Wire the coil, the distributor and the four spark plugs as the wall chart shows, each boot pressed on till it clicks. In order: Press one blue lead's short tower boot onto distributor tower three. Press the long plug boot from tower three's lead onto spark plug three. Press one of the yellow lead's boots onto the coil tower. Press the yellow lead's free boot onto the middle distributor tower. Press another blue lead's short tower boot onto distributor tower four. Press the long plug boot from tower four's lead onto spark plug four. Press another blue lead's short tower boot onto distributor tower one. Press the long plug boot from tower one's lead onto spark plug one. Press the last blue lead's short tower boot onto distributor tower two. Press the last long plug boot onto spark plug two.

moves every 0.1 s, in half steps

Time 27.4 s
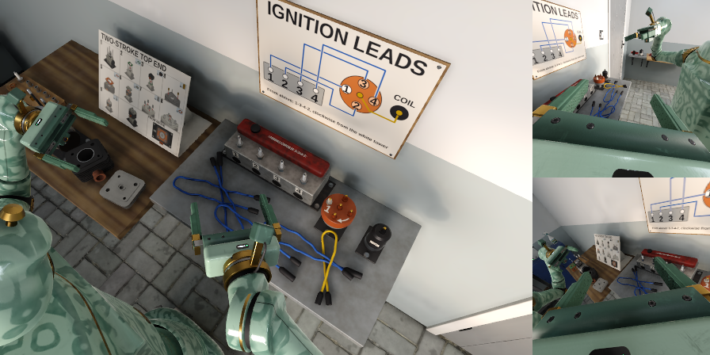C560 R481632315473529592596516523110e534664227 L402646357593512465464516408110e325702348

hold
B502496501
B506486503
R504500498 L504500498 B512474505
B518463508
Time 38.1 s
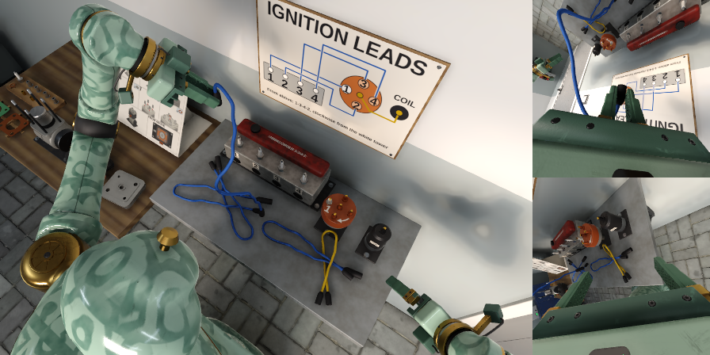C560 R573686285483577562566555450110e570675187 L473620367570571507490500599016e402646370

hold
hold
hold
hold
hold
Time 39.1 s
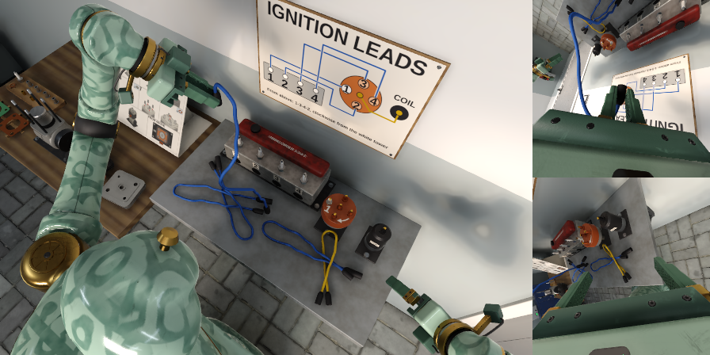C560 R573686285483577562566555450110e570675187 L473620367570571507490500599016e402646370

hold
hold
hold
hold
hold
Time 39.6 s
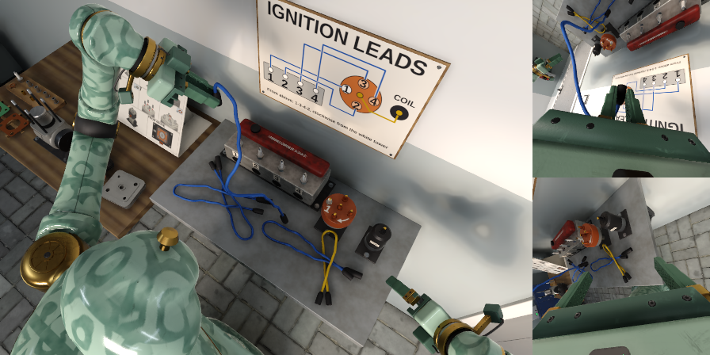C560 R573686285483577562566555450110e570675187 L473620367570571507490500599016e402646370

hold
hold
hold
hold
hold
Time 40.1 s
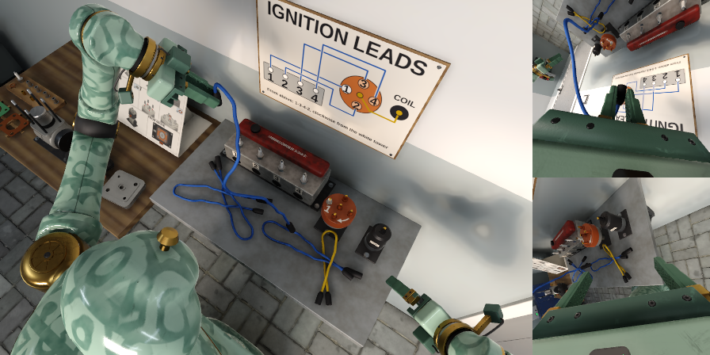C560 R573686285483577562566555450110e570675187 L473620367570571507490500599016e402646370

hold
hold
hold
hold
hold
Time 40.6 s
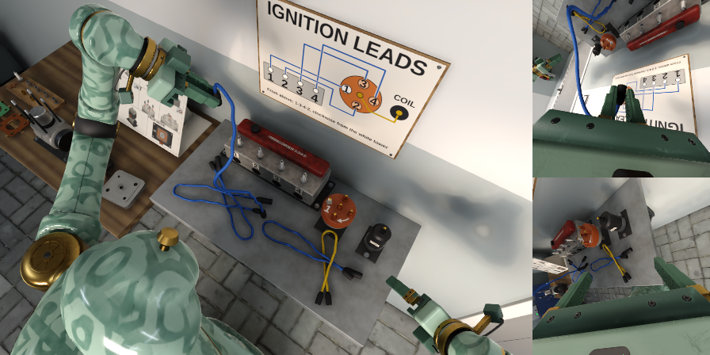C560 R573686285483577562566555450110e570675187 L473620367570571507490500599016e402646370

hold
hold
hold
hold
hold
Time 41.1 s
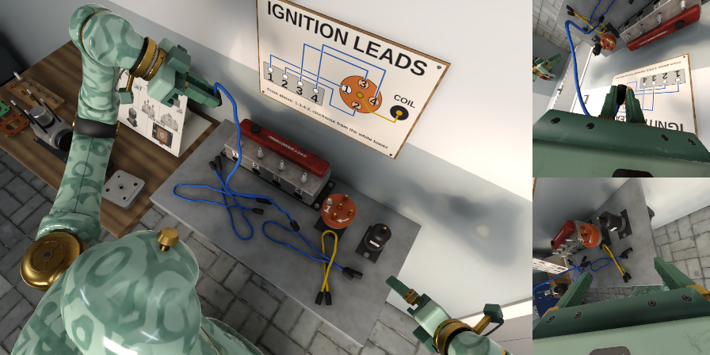C560 R573686285483577562566555450110e570675187 L473620367570571507490500599016e402646370

hold
hold
hold
hold
hold
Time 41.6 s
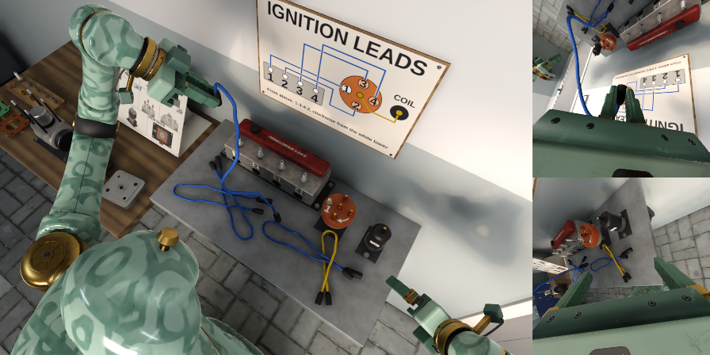C560 R573686285483577562566555450110e570675187 L473620367570571507490500599016e402646370

hold
hold
hold
hold
hold
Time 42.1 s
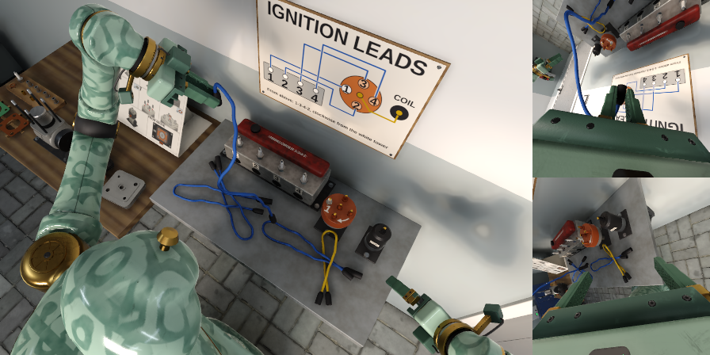C560 R573686285483577562566555450110e570675187 L473620367570571507490500599016e402646370

hold
hold
hold
hold
hold
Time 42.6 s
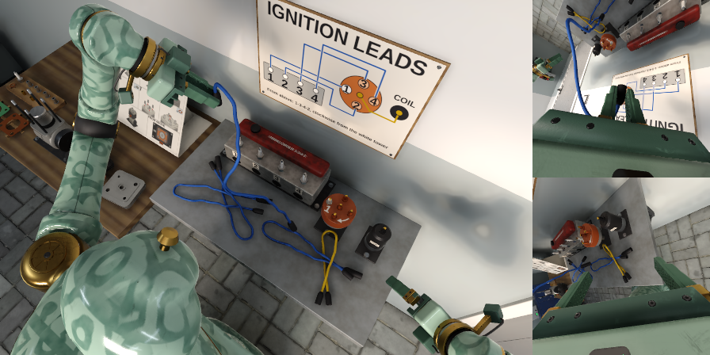C560 R573686285483577562566555450110e570675187 L473620367570571507490500599016e402646370

hold
hold
hold
hold
hold
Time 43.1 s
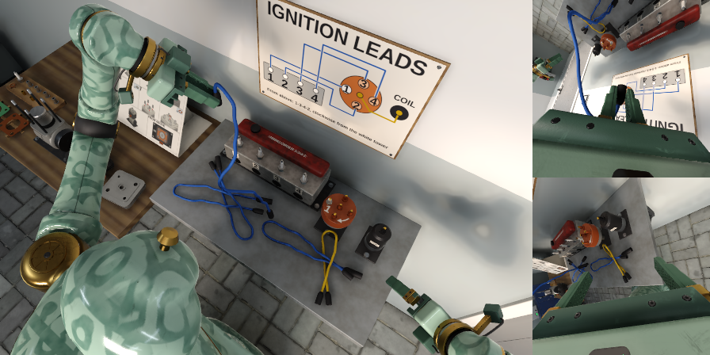C560 R573686285483577562566555450110e570675187 L473620367570571507490500599016e402646370

hold
hold
hold
hold
hold
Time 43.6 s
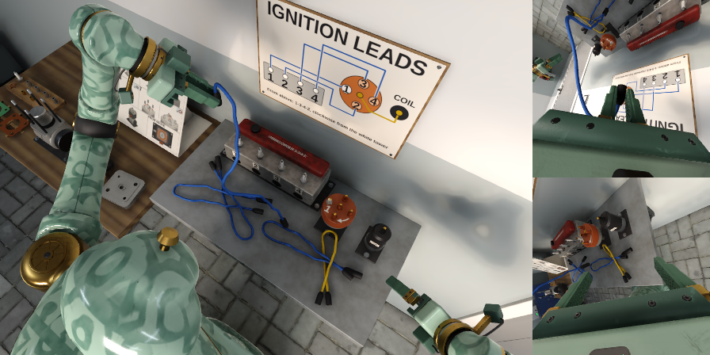C560 R573686285483577562566555450110e570675187 L473620367570571507490500599016e402646370

hold
hold
hold
hold
hold
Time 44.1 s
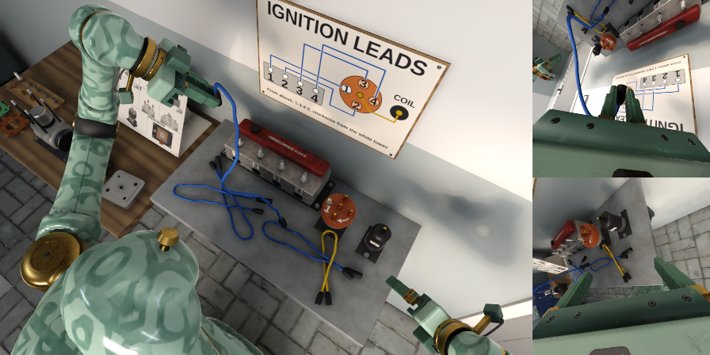C560 R573686285483577562566555450110e570675187 L473620367570571507490500599016e402646370

hold
hold
hold
hold
hold
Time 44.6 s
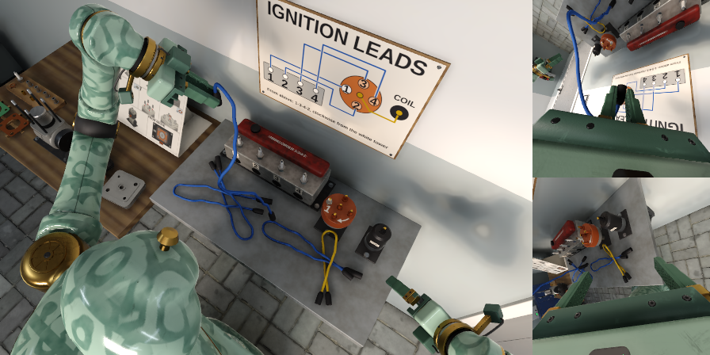C560 R573686285483577562566555450110e570675187 L473620367570571507490500599016e402646370

hold
hold
hold
hold
hold
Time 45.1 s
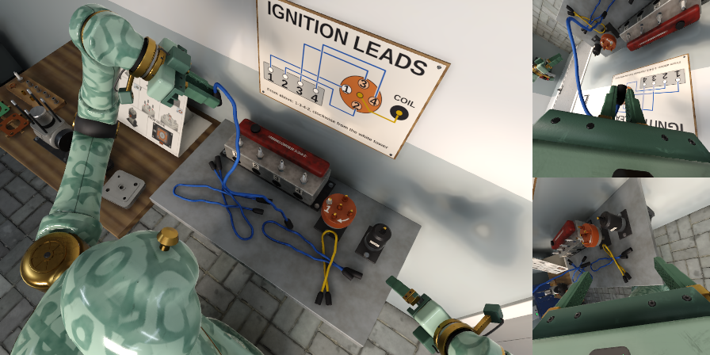C560 R573686285483577562566555450110e570675187 L473620367570571507490500599016e402646370

hold
hold
hold
hold
hold
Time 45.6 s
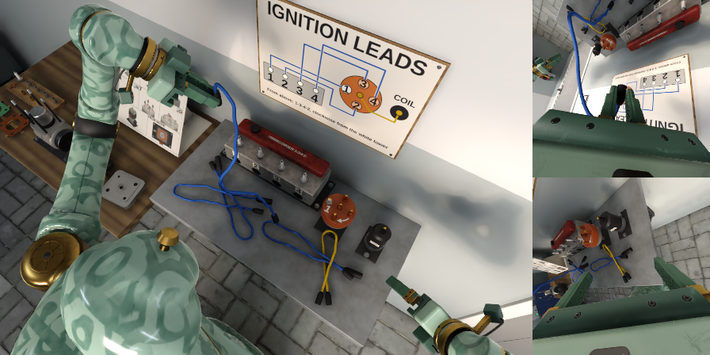C560 R573686285483577562566555450110e570675187 L473620367570571507490500599016e402646370

hold
hold
hold
hold
hold
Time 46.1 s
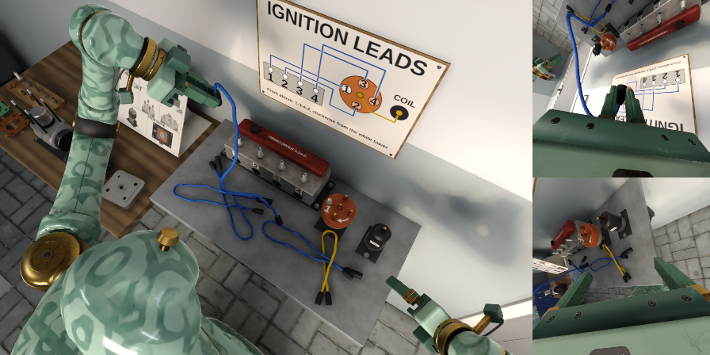C560 R573686285483577562566555450110e570675187 L473620367570571507490500599016e402646370

hold
hold
hold
hold
hold
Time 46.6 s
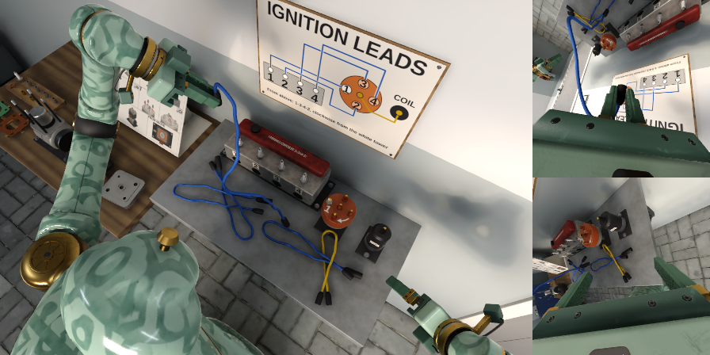C560 R573686285483577562566555450110e570675187 L473620367570571507490500599016e402646370

hold
hold
hold
hold
hold
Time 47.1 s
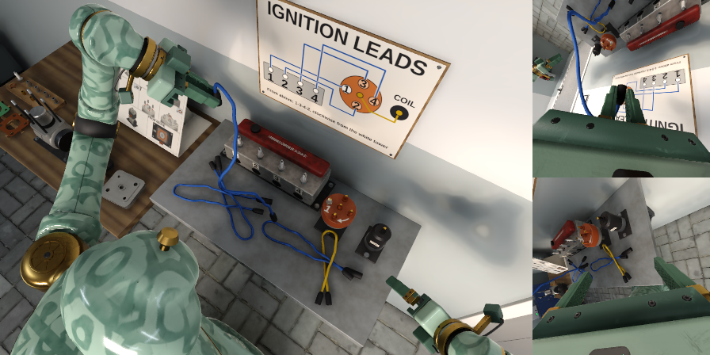C560 R573686285483577562566555450110e570675187 L473620367570571507490500599016e402646370

hold
hold
hold
hold
hold
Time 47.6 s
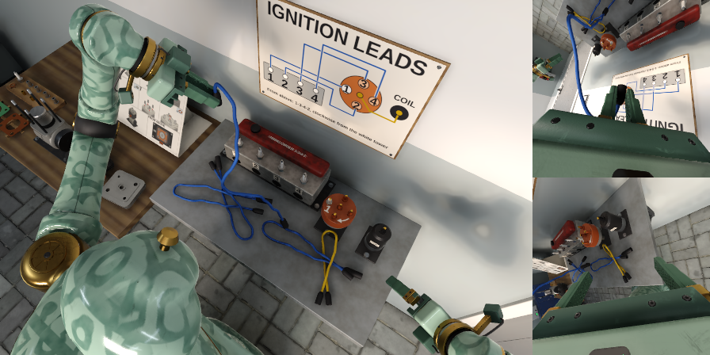C560 R573686285483577562566555450110e570675187 L473620367570571507490500599016e402646370

hold
hold
hold
hold
hold
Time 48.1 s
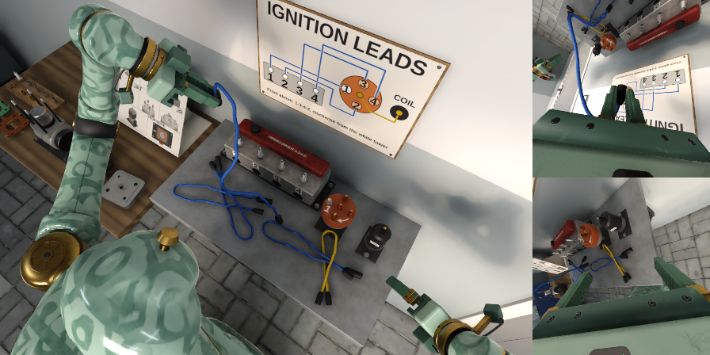C560 R573686285483577562566555450110e570675187 L473620367570571507490500599016e402646370

hold
hold
hold
hold
hold
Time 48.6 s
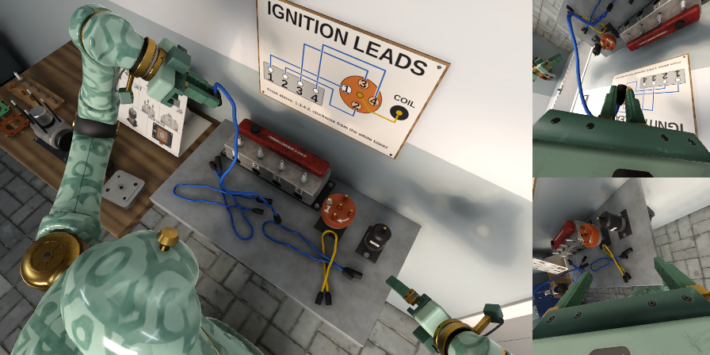C560 R573686285483577562566555450110e570675187 L473620367570571507490500599016e402646370

hold
hold
hold
hold
hold
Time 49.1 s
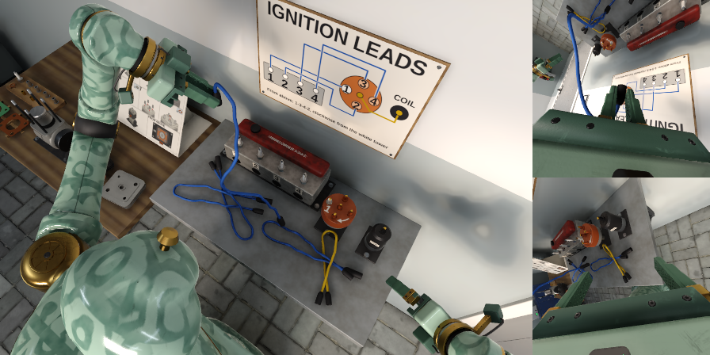C560 R573686285483577562566555450110e570675187 L473620367570571507490500599016e402646370

L496502494
L488520465500504498500
L481540432498508498500
L484558417498510500500
L492572413498510502500
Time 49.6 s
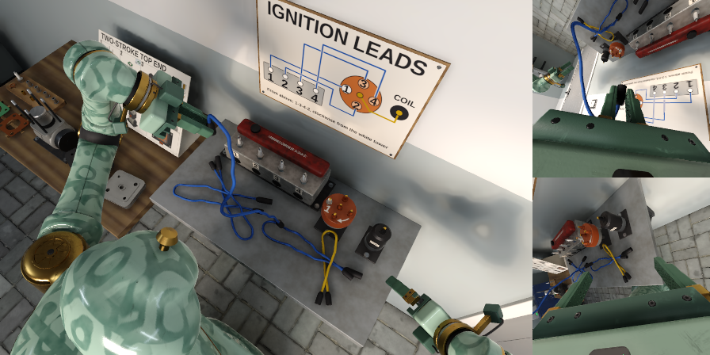C560 R573686285483577562566555450110e570675187 L470631352571570504495500600016e401653370

L510586422498510502500
L529592438498510500500
L547592457498510500500
L562590474500510500500
L575584489500508500500e538572473
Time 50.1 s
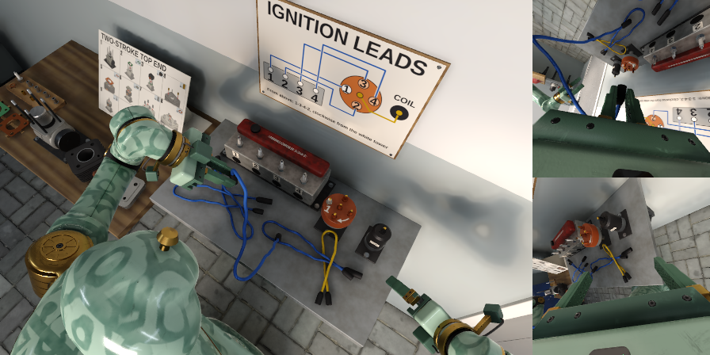C560 R573686285483577562566555450110e570675187 L482656340570571497504500600016e408674367

L584576498500506498500
L592568507500506498500
L597562513500506500500
L599554519
L601550523502504498500
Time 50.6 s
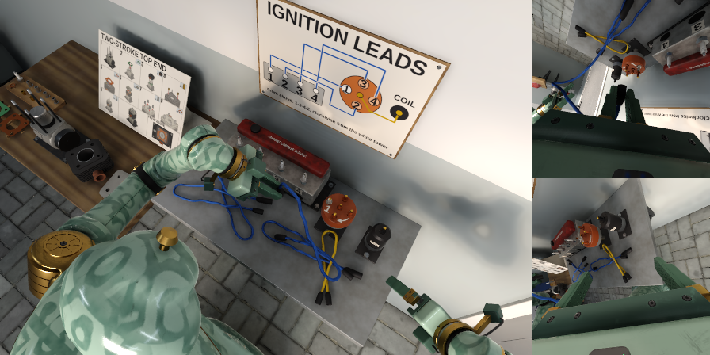C560 R573686285483577562566555450110e570674187 L508673343570571493509501600015e420687359

L602548527502506498500
L602546529500506498500
L602546535500506498500e555498482
L597546541502506498500e551486486
L595546543502508498500e553476488
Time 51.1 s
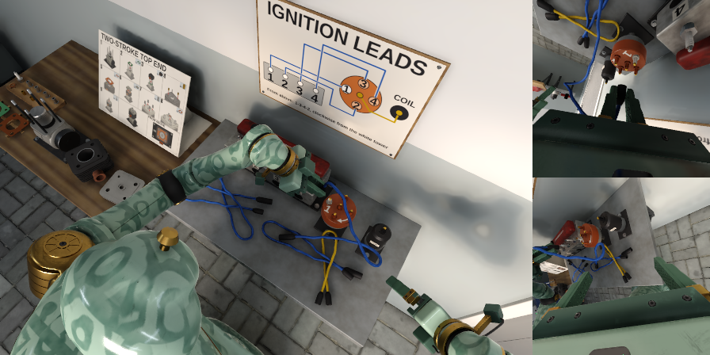C560 R573686286483577562566555450110e570674187 L536687352569571487517501599015e436687353

L591550539502508498500e555474484
L580552526502504498500
L563548511
L536530503500500498500
hold
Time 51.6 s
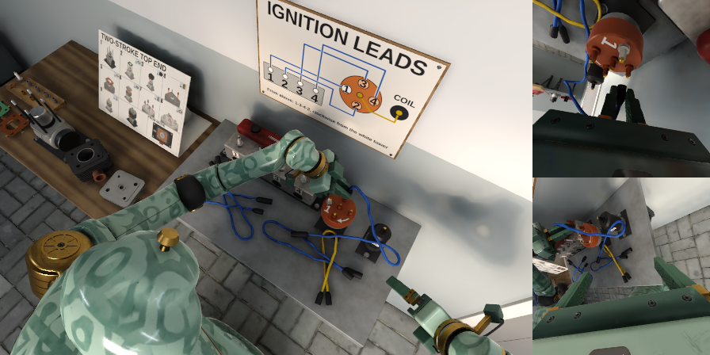C560 R573686285483577562566555450110e570674187 L553698357569571485520501598015e449684347

hold
hold
hold
hold
hold
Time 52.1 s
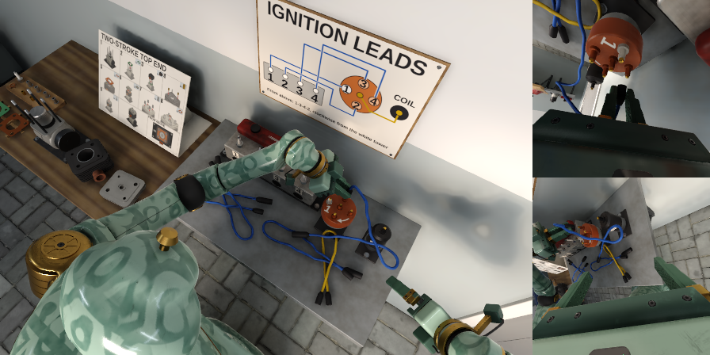C560 R573686285483577562566555450110e570674187 L553698357569571485520500598015e449684347

hold
hold
hold
hold
hold
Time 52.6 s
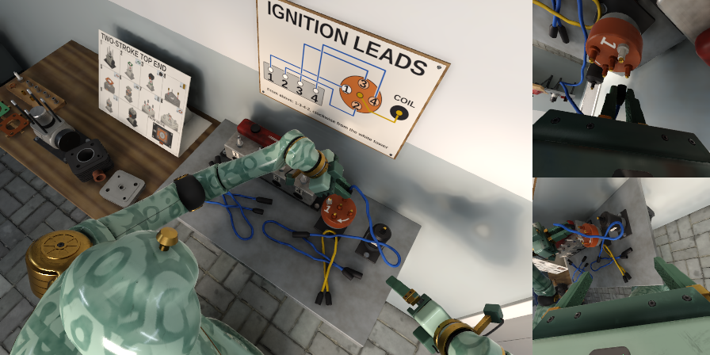C560 R573686285483577562566555450110e570675187 L553698357569571485520500598015e449684347

hold
hold
hold
hold
hold
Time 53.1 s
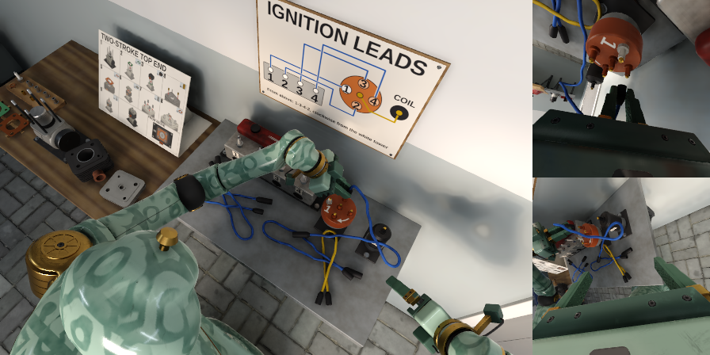C560 R573686285483577562566555450110e570675187 L553698357569571485520500598015e449684347

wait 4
L500502502
L502508506
L502510506
L500512504
L498516502
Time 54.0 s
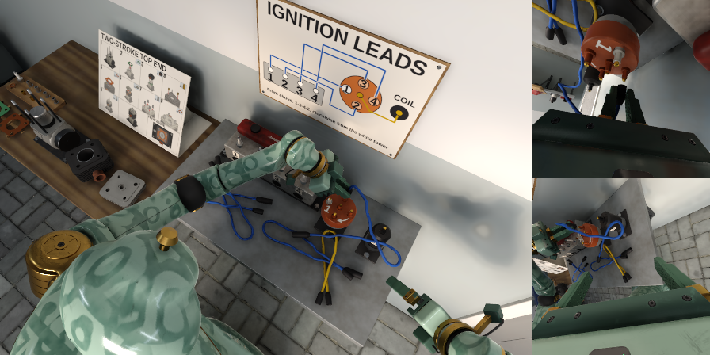C560 R573686285483577562566555450110e570674187 L553700358569571485520501598015e449684347

L498518500
L500518500
L500518500e496504502
L498518500e492502505
L498524498e494504502
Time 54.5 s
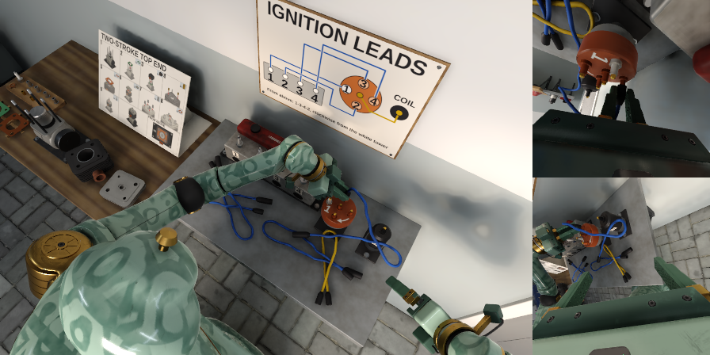C560 R573686285483577562566555450110e570675187 L553705358570570485520500598015e448686347

L498524498
L498526498500500502500
L498526498
L500518498
L498506498
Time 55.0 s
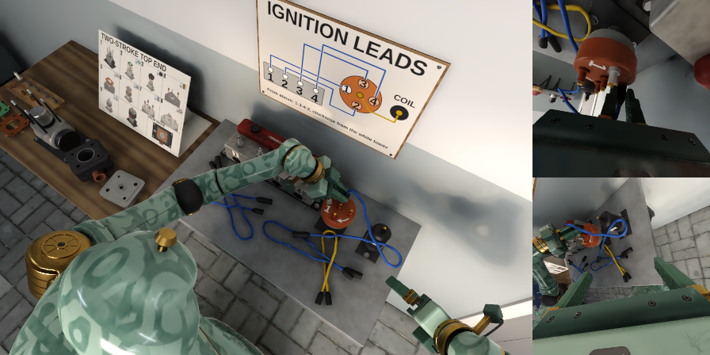C560 R573686285483577562566555450110e570674187 L553707358571569486520499598015e447687347

L498498498
L498496498
hold
R498498498
hold
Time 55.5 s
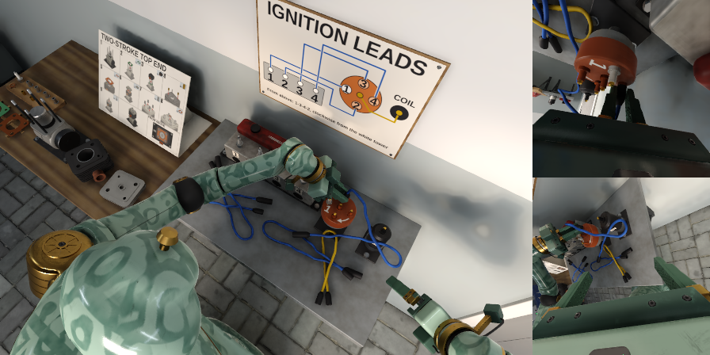C560 R573686285483577562566555450110e570674187 L553707358569570486520500598015e447686347

L500496498500500500511
hold
L498498500
hold
L494496502500500502500
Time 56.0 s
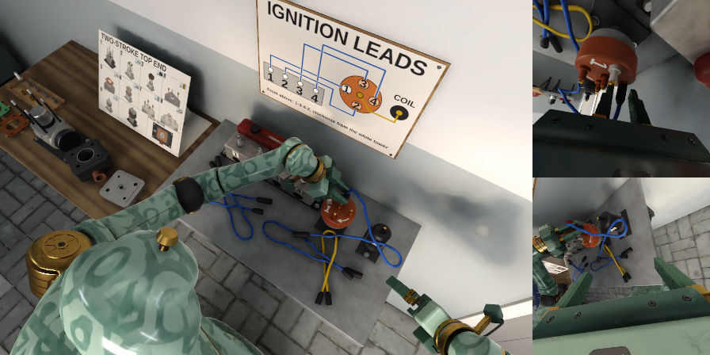C560 R573686285483577562566555450110e570675187 L553707358569571486520500598026e447686347

L474474502499502508500
L450452500499504516505
L431454489498506530500
L420468474497508544503
L425494460494512552500
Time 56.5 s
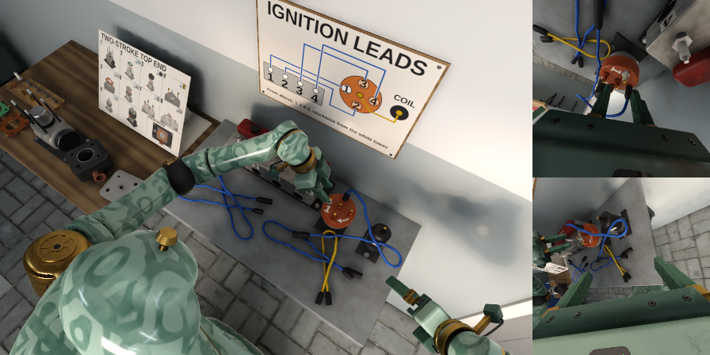C560 R573686285483577562566555450110e570675187 L537698355548586482524507597034e443676355

L431516451494512556500
L436540449494512558500
L443558452496510554500
L459570463497508542500
L478572474498506526500
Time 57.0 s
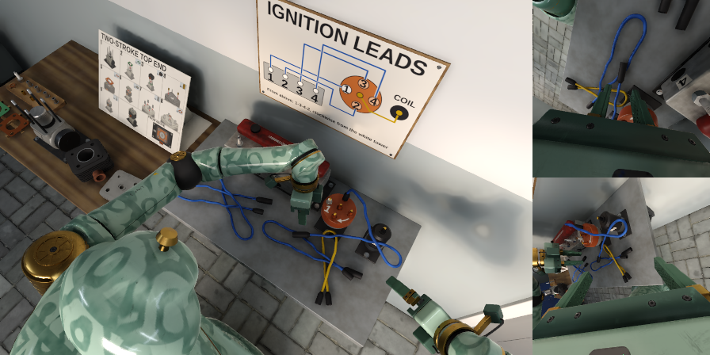C560 R573686285483577562566555450110e570675187 L523712344505597475525523594034e448669354

L491546487499504512500
L496514496500502504500
hold
hold
hold
L498528494500498502500
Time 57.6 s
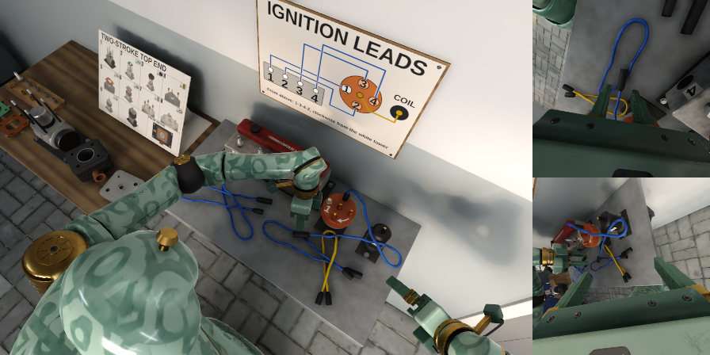C560 R573686285483577562566555450110e570675187 L522716343501597475526524594034e450670353

L499558488500496502500
L499562486500496502500
L499552486
L499538490500498500500
L498524494
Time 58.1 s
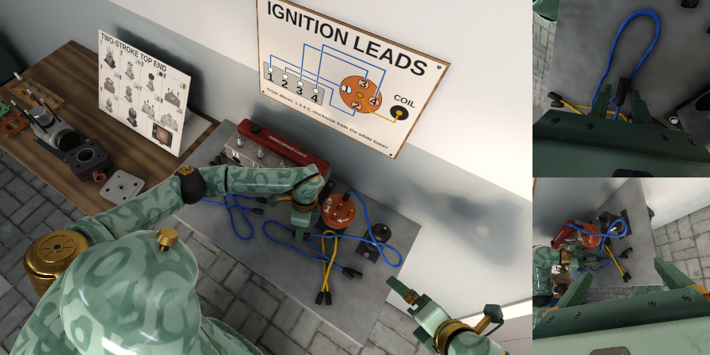C560 R573686285483577562566555450110e570675187 L522730340500597475523525594034e450678349

L500514498
L500506498
hold
hold
hold
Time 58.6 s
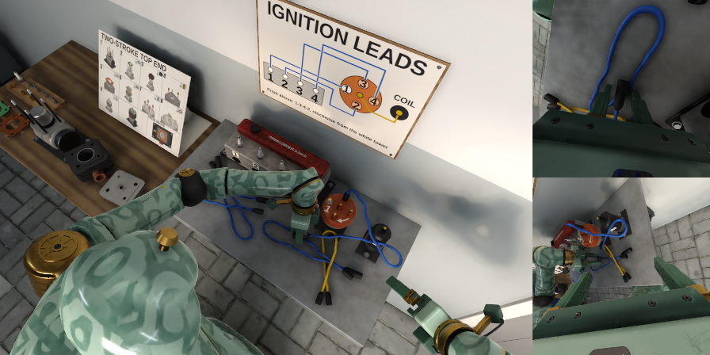C560 R573686285483577562566555450110e570675187 L522733339500597475522524594034e450679349

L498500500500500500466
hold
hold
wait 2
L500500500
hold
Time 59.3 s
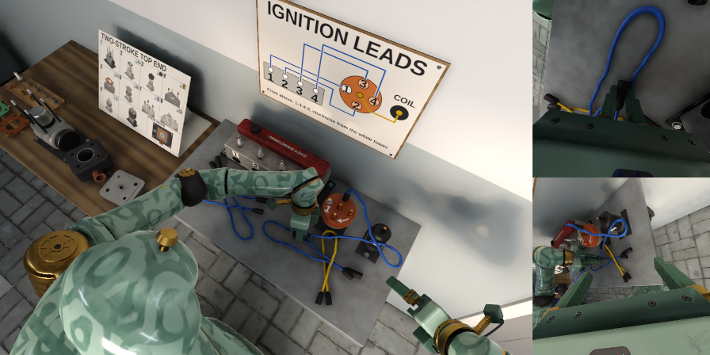C560 R573686285483577562566555450110e570675187 L522733339500597475522525594017e450679349

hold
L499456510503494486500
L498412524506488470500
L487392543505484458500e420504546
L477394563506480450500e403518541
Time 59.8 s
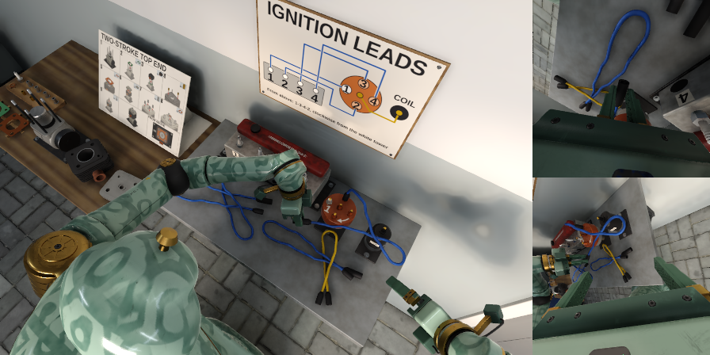C560 R573686285483577562566555450110e570675187 L520714346526595480518516597018e439679356

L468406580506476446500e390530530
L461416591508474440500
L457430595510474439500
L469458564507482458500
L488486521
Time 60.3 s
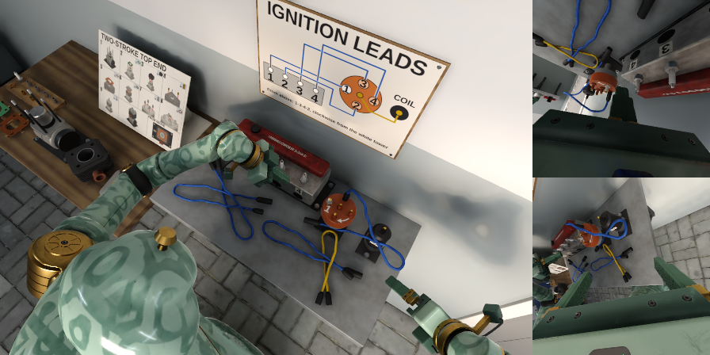C560 R572686285483577562566555450110e570675187 L511697366567574495503504600000e412689359

hold
hold
hold
L500500496514524501510
L502500494530548502512
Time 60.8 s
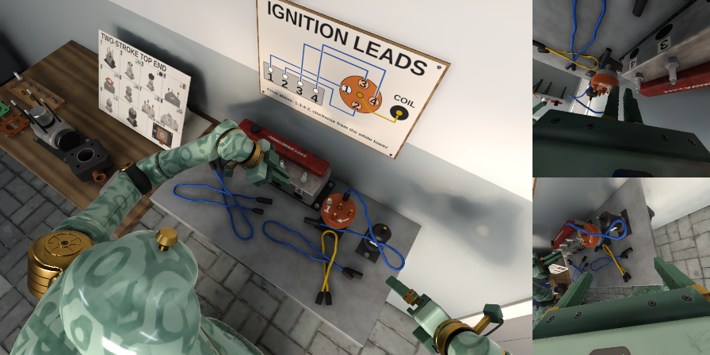C560 R573686285483577562566555450110e570675187 L512697366566575492515497599012e411689360

L505500492536556503500
L505500490534556500504
L507500490534556500500
L507502490534556500505
L509502487534558498500
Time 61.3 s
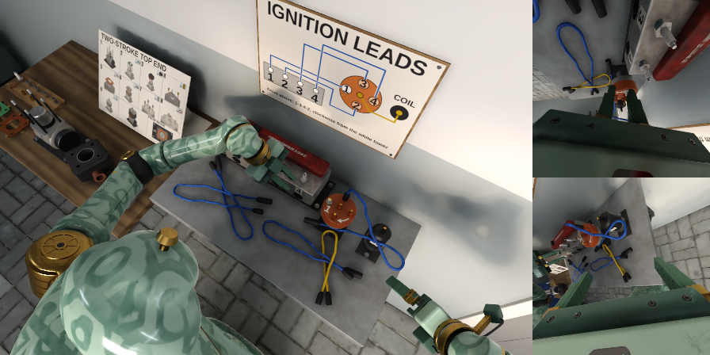C560 R573686285483577562566555450110e570675187 L514698363558580484563468571021e414680363

L511502487532558498504
L511502487532558498500
L511502487532558496503
L511502487530556496500
L511502489530556496500
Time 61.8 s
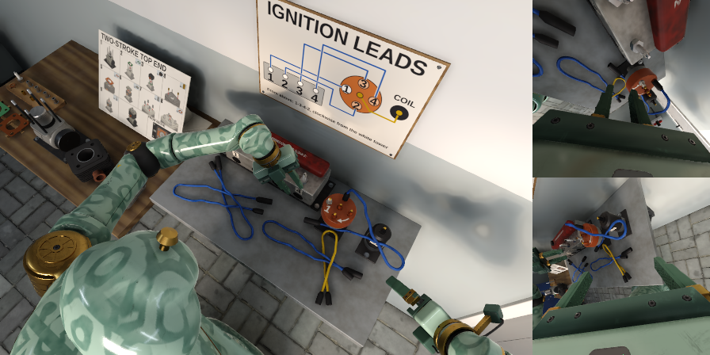C560 R573686285483577562566555450110e570675187 L517699360550584479587452515028e420673365

L511502489532558496500
L511502487530558496504
L513504487529560494500
L513506489529560494500
L511506489530560496500
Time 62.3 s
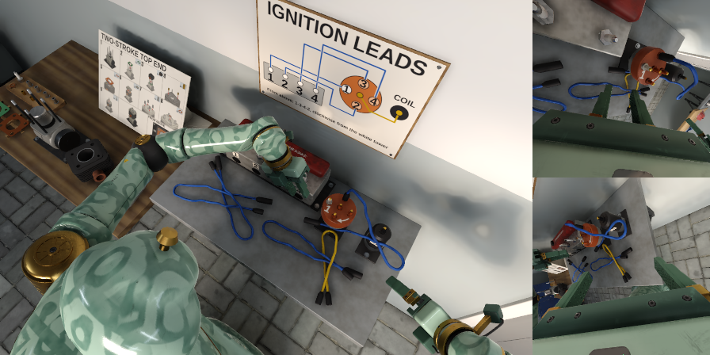C560 R573686285483577562566555450110e570675187 L521701357541588477575453453032e427666365

L511504489528558496500
L511504489527560494500
L511506491526558496500
L513508489528560496500
L513510489528562496500
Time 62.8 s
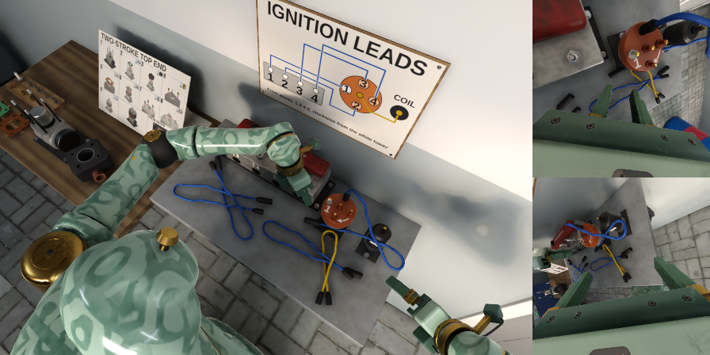C560 R573686285483577562566555450110e570675187 L524703353532593480532470410032e434660364

L511514491526560496500
L511518489524558496500
L513526491524560498500
L513534491524562498500
L511548493524558498500
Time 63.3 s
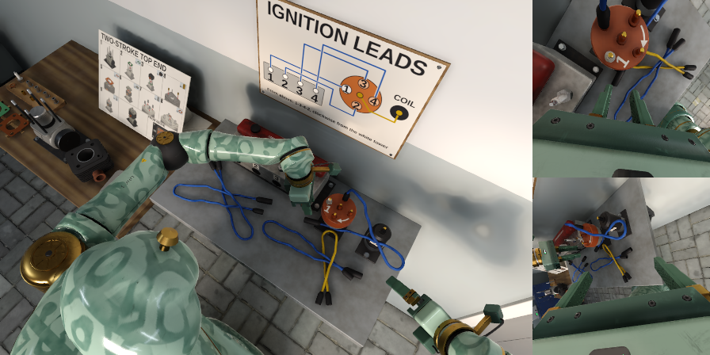C560 R573686285483577562566555450110e570675187 L528710351525596486476492403032e442657361

L508554495522554500500
L506534496514532499500
L502512498
hold
L498498500500500500500
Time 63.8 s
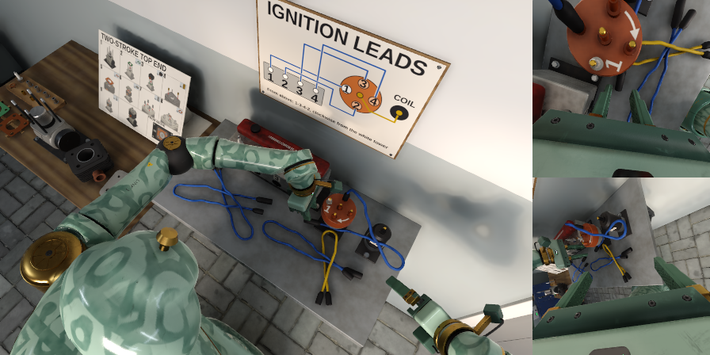C560 R573686285483577562566555450110e570675187 L529717351523597490457500410032e445659359

hold
hold
L504528498500496502500
L510558497500494504500e519538481
L512562495
L510552495502498502500
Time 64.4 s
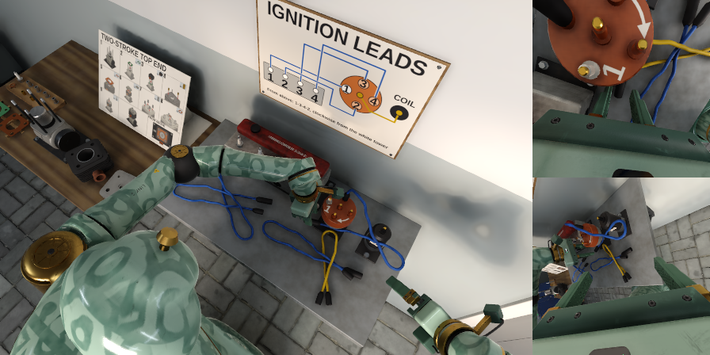C560 R573686285483577562566555450110e570675187 L531727350521597490459499409032e448665356

L506538496
L502524498
L502514498
hold
L500502500
